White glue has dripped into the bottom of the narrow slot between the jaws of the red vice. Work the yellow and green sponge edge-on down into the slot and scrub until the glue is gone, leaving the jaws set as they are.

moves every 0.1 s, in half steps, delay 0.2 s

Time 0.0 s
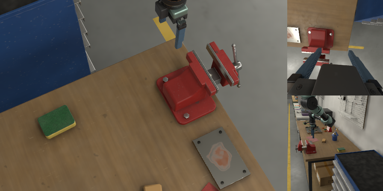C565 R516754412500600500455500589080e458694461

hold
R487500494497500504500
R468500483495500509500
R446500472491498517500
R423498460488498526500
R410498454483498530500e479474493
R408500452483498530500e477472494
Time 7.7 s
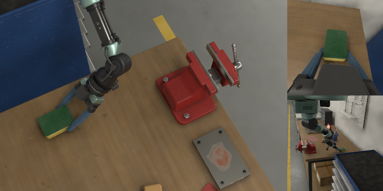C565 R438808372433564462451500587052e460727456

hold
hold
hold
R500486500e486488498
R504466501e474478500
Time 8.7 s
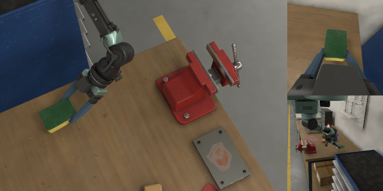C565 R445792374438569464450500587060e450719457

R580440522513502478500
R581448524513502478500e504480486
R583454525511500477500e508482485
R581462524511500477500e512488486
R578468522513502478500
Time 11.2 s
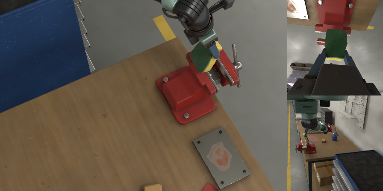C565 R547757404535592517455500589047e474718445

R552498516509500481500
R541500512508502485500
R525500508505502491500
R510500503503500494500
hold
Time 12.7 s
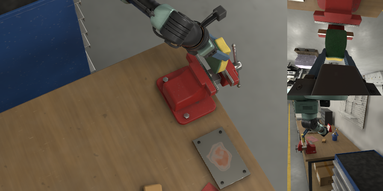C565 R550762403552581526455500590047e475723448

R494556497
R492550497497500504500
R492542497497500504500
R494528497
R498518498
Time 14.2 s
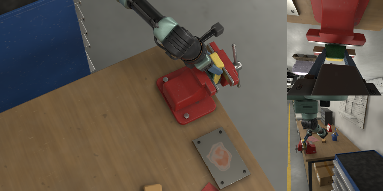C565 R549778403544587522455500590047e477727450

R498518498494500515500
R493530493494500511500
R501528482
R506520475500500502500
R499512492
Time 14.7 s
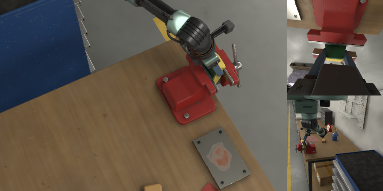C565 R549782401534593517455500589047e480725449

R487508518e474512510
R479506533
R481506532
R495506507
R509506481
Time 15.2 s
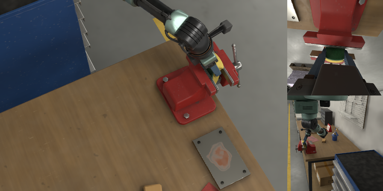C565 R547782404534593516455501589047e477727450

R515506466
R515504468
R501504492
R487504518
R481506534
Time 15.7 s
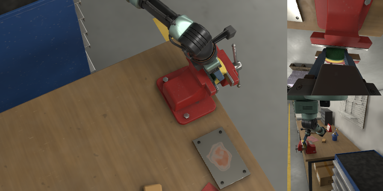C565 R550782400533593517455500589047e481724448

R481506532
R495506507
R507502483502500500500
R511488483508500487500
R509476495514500474500
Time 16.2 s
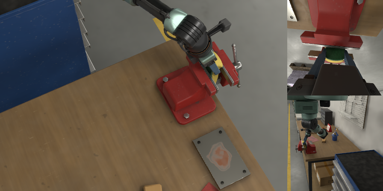C565 R548782404534593516455500589047e476728451

R504472501517500468500
R502476502517500466500
R500484500517500466500
R498494498515500468500
R500512500512500475500
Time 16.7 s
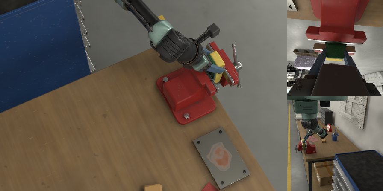C565 R549777403556578528455500589047e477728451

R502524498508500485500
R508520485
R514512476
R505508495
R489506521e467522519
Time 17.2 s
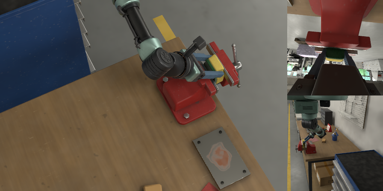C565 R551779400567565534455500589047e483726448

R481504534
R485502534
R499504510
R511506479
R517504466
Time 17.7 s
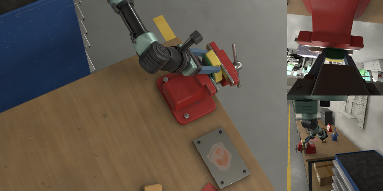C565 R548780405568566533455500590047e476731453

R515504470
R503502494
R491500519
R487482518495502507500
R491460507492500515500
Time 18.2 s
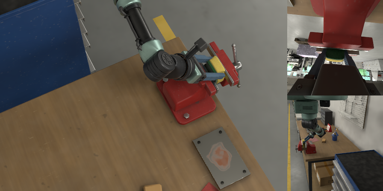C565 R550779402567566534455500589047e480728450

R498440500491500517500
R502428500493500517500
R506428503494500515500e488468484
R513436506494500511500
R530454515497500508500
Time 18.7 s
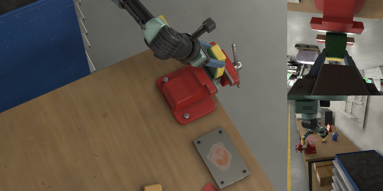C565 R549764403557577528456500590047e475724449

R545472523497500506500
R547486523
R538496518
R523500511
R511500506
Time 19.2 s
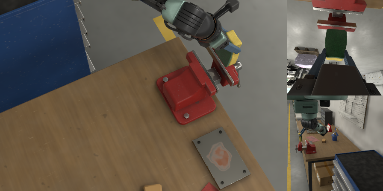C565 R559756408553581526456500590047e478722447

R504500503
hold
hold
R498500500
R492500497500498502500
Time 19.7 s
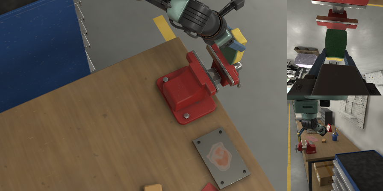C565 R561756408553580526456500590047e479723447

R481500493497498508500
R467502491492500513500
R451502487489500519500
R440502481489500523500
R433504478489500523500e471478494
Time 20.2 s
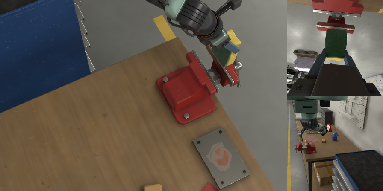C565 R554757406545586523455500589047e476721447

R428506479489498523500
R426508479488498525500
R424508478488500525500
R425510476489500523500
R427510477489498523500
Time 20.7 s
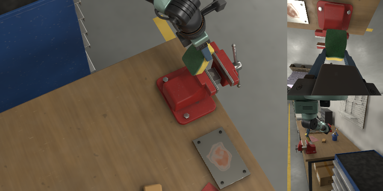C565 R534758400525596512455500589047e468716446

R426512479486498524500
R426514479486500524500e471486506
R429514477489500523500
R429514477489498523500
R428516479489498523500
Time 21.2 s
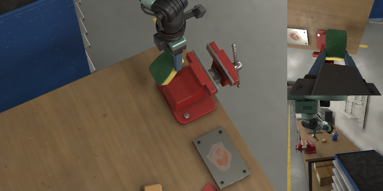C565 R513762394503600501454501589047e461713448

R426516479489500523500
R429518477486500524500e476492509
R429518477486500524500e476492509
R428518479489500523500e478496511
R430522479489498523500e480500511
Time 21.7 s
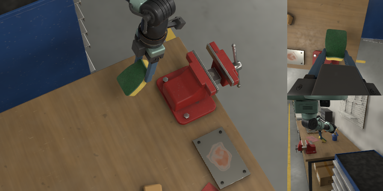C565 R495766389484598490453501588047e455712450

R431522477488498525500e482500511
R430524479486500524500e484502512
R428526479487500522500e484506514
R426530479489498523500e486506512
R421536476489498523500e488510512
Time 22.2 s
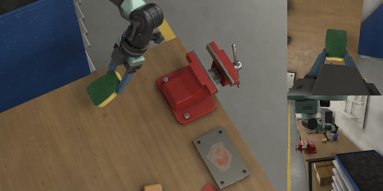C565 R474773382461589478452501588047e449713454

R419542474487500522500e490510511
R419550476487500522500e497514510
R422554478489500523500e503520509
R426566479489498523500e513528506
R432574480489498521500e524534504
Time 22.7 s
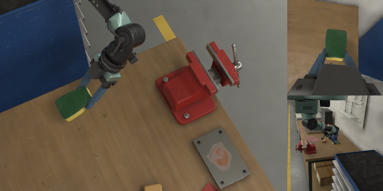C565 R453784376445577469451500587047e448715456

R448580484492500515500e534536501
R465580489493500509500e543538496
R483562495
R494540499
R500520498500498500500
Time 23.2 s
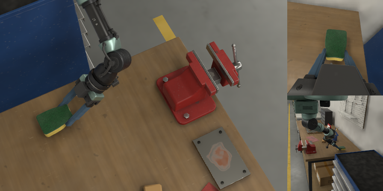C565 R438805372434566463451500587047e457725456

R502510500
R502504500
hold
hold
hold
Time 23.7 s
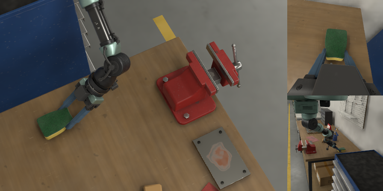C565 R438808372434565462450500587047e459727456

R502500500500502500533
hold
hold
R498500500
R500498500
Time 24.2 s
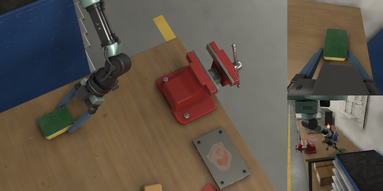C565 R439808372434565463451500587080e460727456

R506486503
R511472508
R518452513
R526436516e461472506
R532422517e461466504
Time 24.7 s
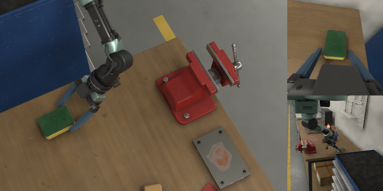C565 R441802373434565463451500587080e455725457

R535416520500500500500e465466503
R534422519e474470500
R526438516
R515464508
hold
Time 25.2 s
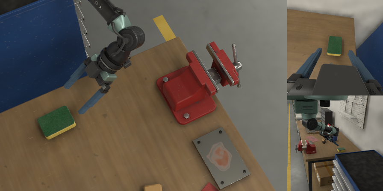C565 R450782378435565462450500587080e446717458

hold
hold
hold
hold
hold
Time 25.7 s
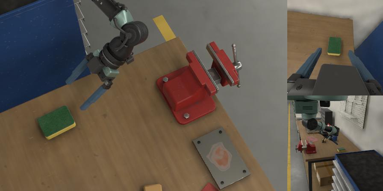C565 R450780379434565463451500587080e446716458

hold
hold
hold
hold
hold
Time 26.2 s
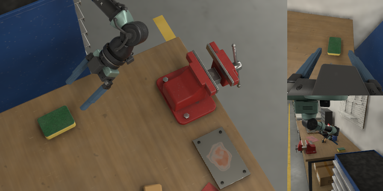C565 R450780379434565463451500587080e446716458

hold
hold
hold
hold
hold
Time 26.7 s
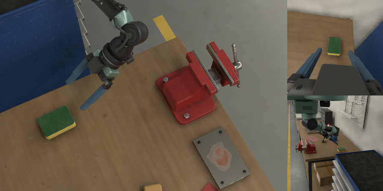C565 R450780379434565463451500587080e446716458

done
